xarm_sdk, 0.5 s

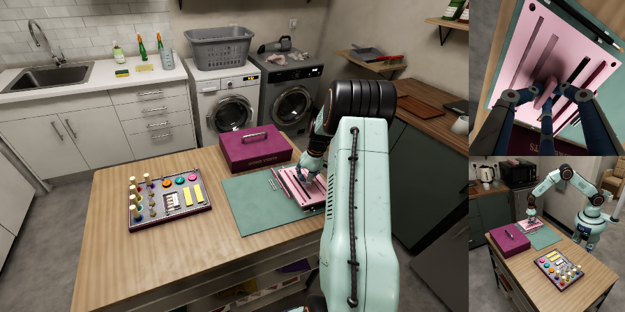R 378 -429 51, 0 -1 -100, 29 96 -1, 15, tips 0 -14 148, 14 8 147, -13 8 147. Base. Head -34 41. Camera 39 162 724, 62 -42 -66, -57 -82 0
arm.set_servo_cartesian([377.8, -429.4, 50.8, -179.7, 0.1, 163.1])
arm.set_gripper_position(87)
arm.move_thumb(0.0, -14.4, 147.8)
arm.move_index(13.7, 8.0, 146.7)
arm.move_middle(-13.4, 8.0, 146.9)
base.move(0.0, 0.0, 0.0)
head.move(-34.5, 41.3)

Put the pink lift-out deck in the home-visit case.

arm.set_servo_cartesian([423.0, -353.2, 108.5, -180.1, 0.0, 163.6])
arm.set_gripper_position(2)
arm.move_thumb(0.0, 2.9, 138.7)
arm.move_index(7.2, -4.6, 140.9)
arm.move_middle(-7.6, -4.5, 141.2)
base.move(0.0, 0.2, 0.0)
